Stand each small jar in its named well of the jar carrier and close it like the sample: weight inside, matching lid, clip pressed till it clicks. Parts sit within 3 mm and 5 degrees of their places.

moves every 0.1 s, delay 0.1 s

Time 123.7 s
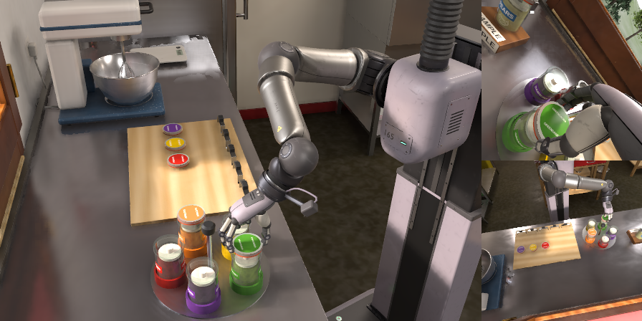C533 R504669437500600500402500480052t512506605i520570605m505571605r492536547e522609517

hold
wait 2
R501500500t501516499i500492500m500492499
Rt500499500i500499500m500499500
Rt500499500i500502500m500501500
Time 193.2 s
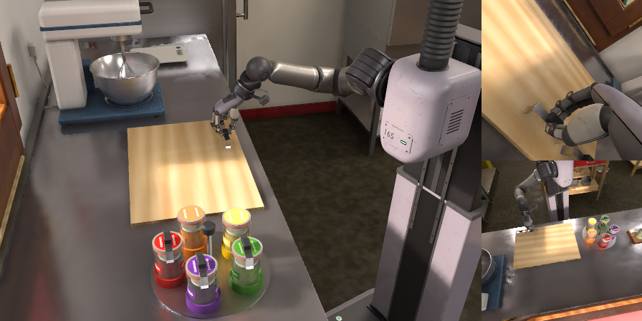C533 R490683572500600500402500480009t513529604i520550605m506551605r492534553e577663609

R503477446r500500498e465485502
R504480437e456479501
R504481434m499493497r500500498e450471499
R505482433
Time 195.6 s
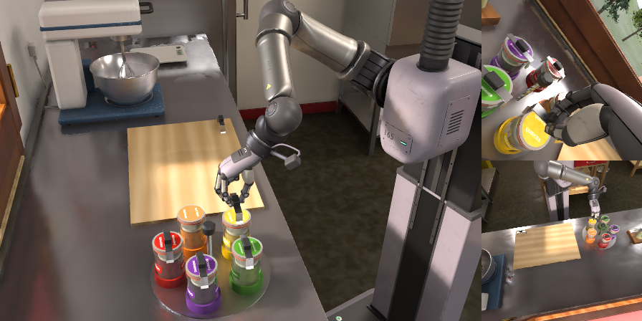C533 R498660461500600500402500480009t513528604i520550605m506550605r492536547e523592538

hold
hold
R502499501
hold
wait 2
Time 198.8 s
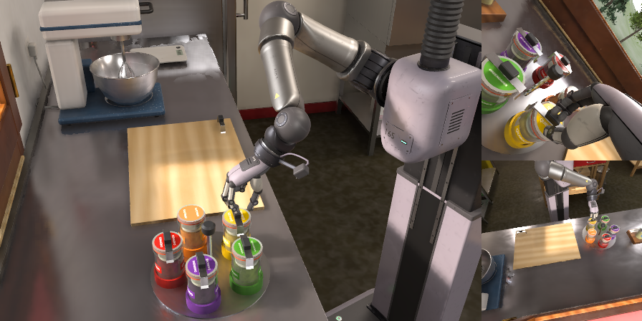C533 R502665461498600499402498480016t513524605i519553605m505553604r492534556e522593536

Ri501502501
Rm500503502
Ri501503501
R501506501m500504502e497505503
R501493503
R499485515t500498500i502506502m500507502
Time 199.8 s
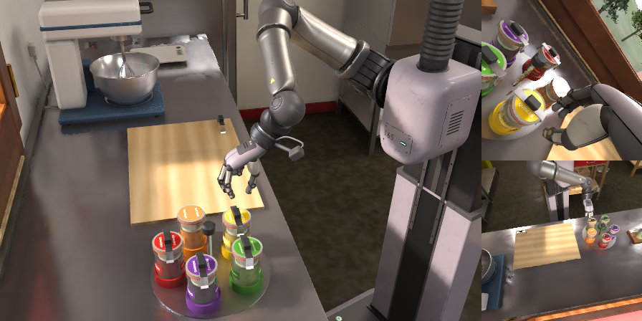C533 R501661473500600500402500480023t513522605i521558606m505559606r492534556e522591547

R493504568e507517572
R493506567e512523573
R494507568e517531573
R494507568e522542573
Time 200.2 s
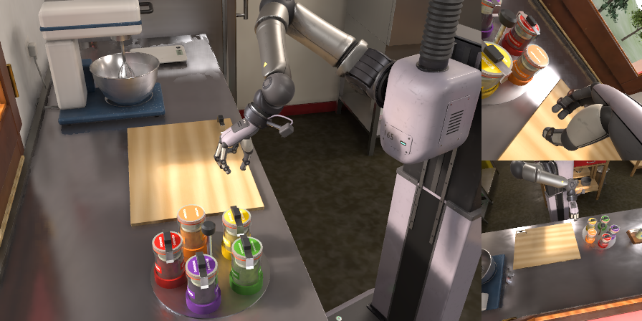C533 R497662496500600500402500480022t513522605i520556605m505557605r492534556e524595571

R494508567
R494508566
R495509566
R495509566e547601544
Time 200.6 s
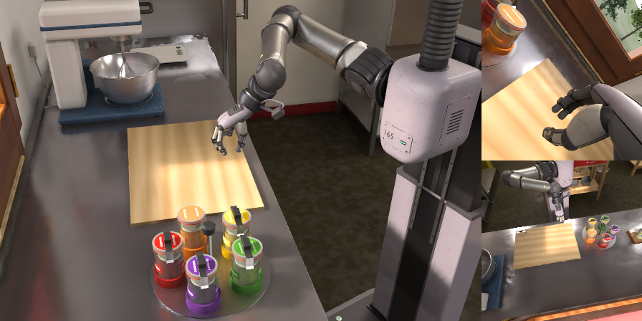C533 R495664519500600499402500480022t513522605i520556605m505557605r492534556e533612596

R494510566
R493510568
R493509570
R493509571
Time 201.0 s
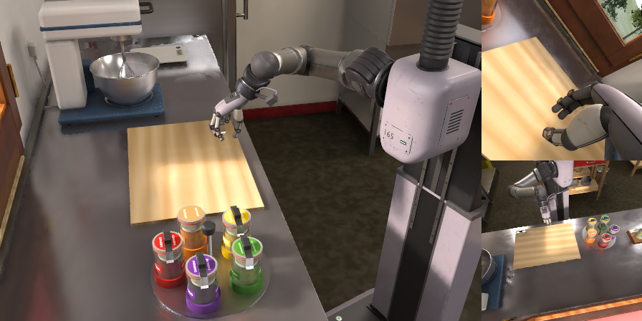C533 R492667541500600499402499479022t513522605i520556605m505557605r492534556e549645608

R493509571
R493509570e540529498
R493508570e533522497
R493508569e526516497
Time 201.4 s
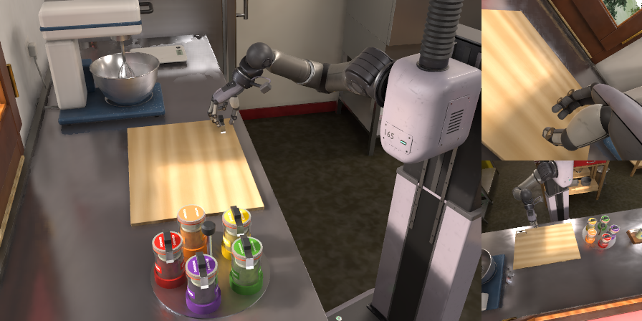C533 R489670564500600499402500479022t513522605i520556605m505557605r492534556e565659609

R493508568e520510498
R493508564e514506499
R494507557e509502500
R496505542e505501500
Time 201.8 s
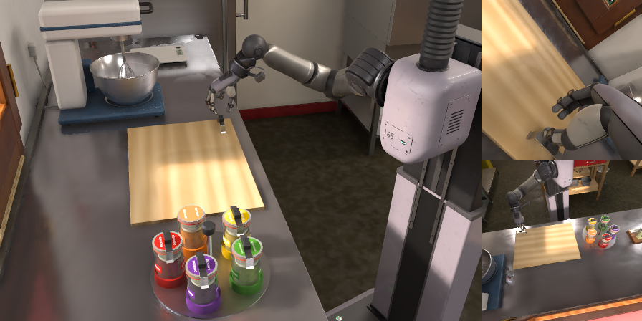C533 R487673587500600499402500479022t513522605i520556605m505557605r492534556e573664608

R498502524
hold
hold
hold
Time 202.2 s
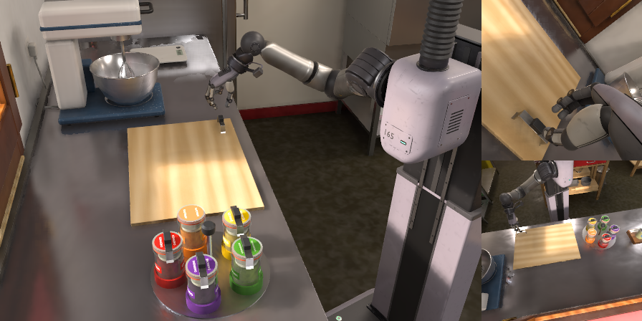C533 R486674595500600500402500480022t513522605i520556605m505557605r492534556e574664608

hold
hold
hold
R499500498
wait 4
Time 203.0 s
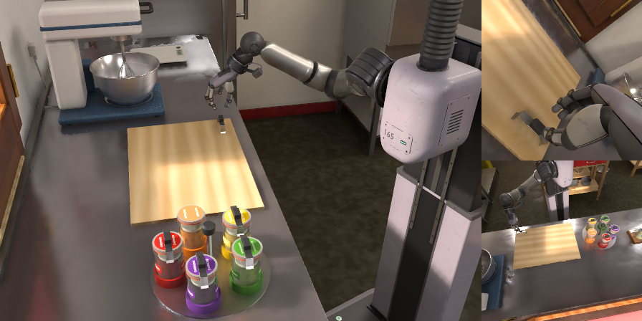C533 R486674595500600500402500480022t513522605i520556605m505557605r492534556e574664608

R499512498
R499524498
R499530499
R500526499e507508495
R500516499
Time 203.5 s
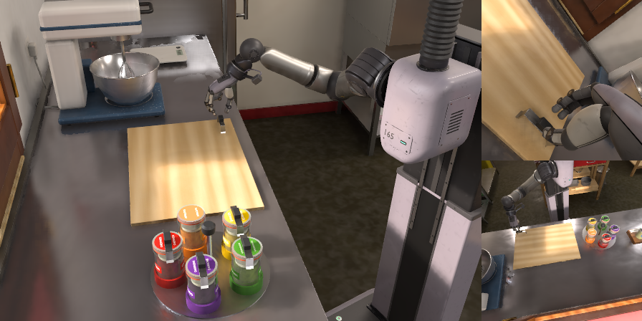C533 R485680595500600500402500480022t513522605i520556605m505557605r492534556e576665608

R500508499
hold
Rt500504500i500496500m500495500
Rt500505500i500495500
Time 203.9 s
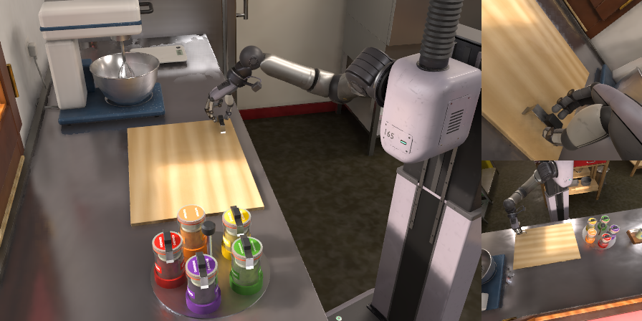C533 R485684595500600500402500480022t513522605i520556605m505557605r492534556e577667607

Ri500495500m500495500
Rt500505500i500495500m500494500
Rt500505500i500495500m500495500
Rt500503499i499499499m500499499
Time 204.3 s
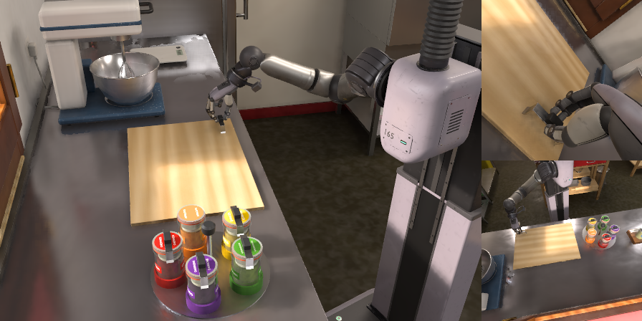C533 R485685595500600500402500480012t513526605i520551606m505551606r492534556e577667607

Rt501508497i499498499m500498498r500500499
Rt501513495i499496498m500496497r500500497
R500498497i499494498m500495497
R499490487t501512496i499493497m499494497
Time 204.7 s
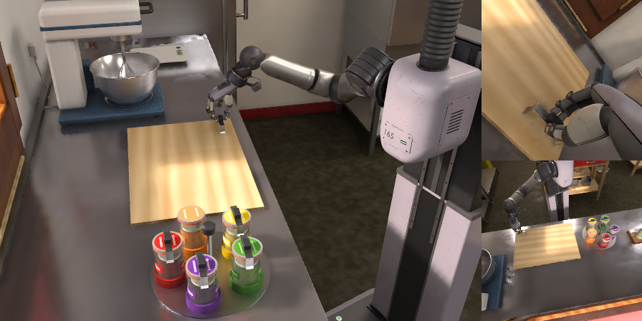C533 R485685595500600500402500480010t513528604i520551605m505551605r492534554e577667607

R498482473i499493498r500500498
R496478456r500500498e482493503
R495479442m500494498r500500498e476491502
R494481434e470488502
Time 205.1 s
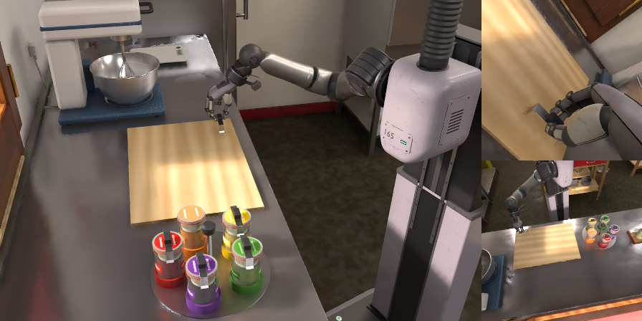C533 R484680588500600500402500480009t513528604i520551605m505551605r492534551e574665607

R494482431r500500498e465482502
R494483430e461477502
R494484429e456469500
R494485429r500501498e453454501
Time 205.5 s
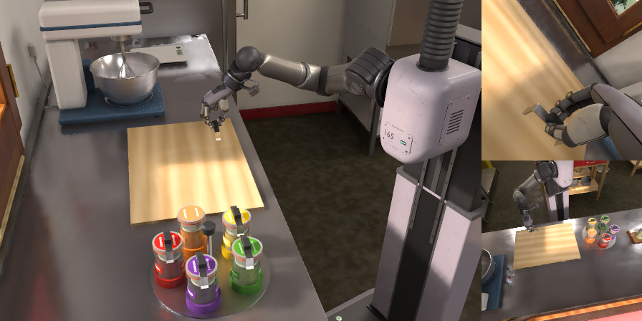C533 R483674566500600500402500480009t513528604i520550605m505550605r492534549e563660608

R494485429e450437499
R495486429
R495486429
R495486430r500501499
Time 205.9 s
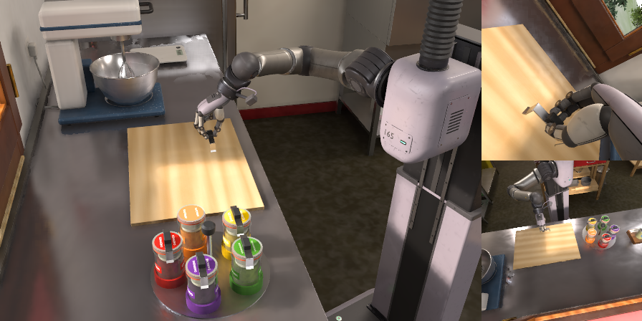C533 R481669542500600501402500480009t513528604i520550605m505550605r492535548e546641607

R494486430
R494487429
R494487427
R495487426
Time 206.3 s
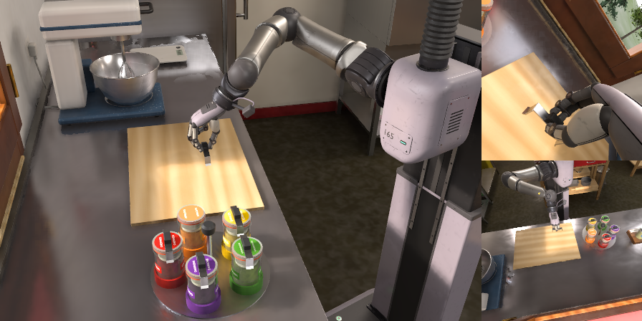C533 R479665520500600501402500480009t513528604i520550605m505550605r492536547e531611593

R495487426
R495488426
R495489426
R496490427e489492432
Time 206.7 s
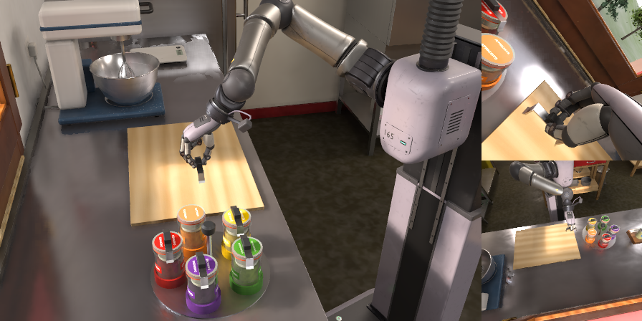C533 R477661496500600501402500480009t513528604i520550605m505550605r492536547e523596570

R496492429e492499434
R497497436e495505441
R498501446
R499503465
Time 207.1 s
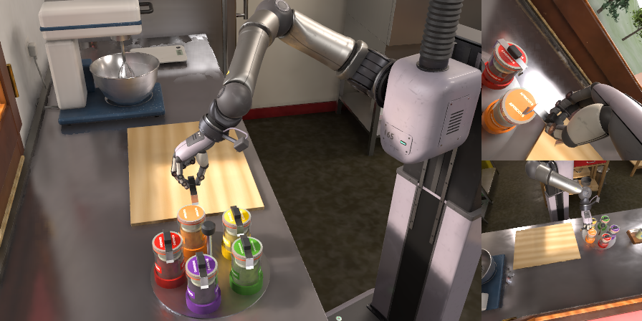C533 R475659472500600501402500480009t513528604i520550605m505550605r492536547e520594547

hold
R501500495
hold
hold
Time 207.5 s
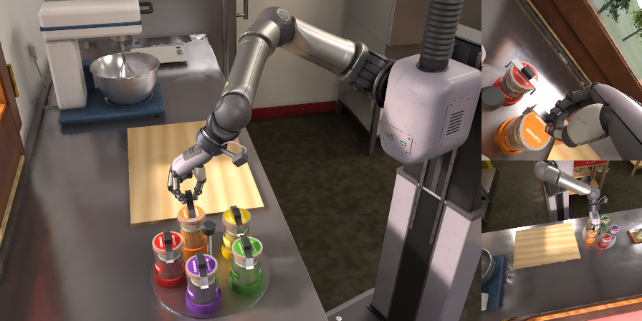C533 R474660463500600500402500480009t513528604i520550605m505550605r492536547e520596538

hold
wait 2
R502498501
hold
hold
